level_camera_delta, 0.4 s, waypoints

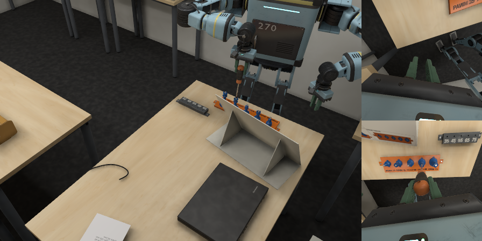R 300 896 1304, 0 100 -1, -90 1 43, 33. L 674 1033 1196, 0 100 1, -39 -1 92, 21. Base. Camera 1898, 0 69 73, 100 0 0

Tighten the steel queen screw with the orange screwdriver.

R500504498501610499467 L500500500 B500500500
